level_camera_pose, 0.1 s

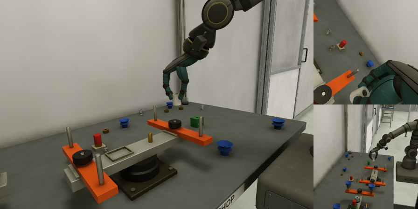R 46 94 481, 1 100 1, -80 0 60, 14, tips 13 25 104, 18 51 105, 3 53 105. Base. Camera 247, -1 23 97, 100 6 0
R512523370501600501420500560014t500500500i500500500m500500500 B500500500

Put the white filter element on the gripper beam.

R501526355501600500413501550000t501509497i500495498m500497499
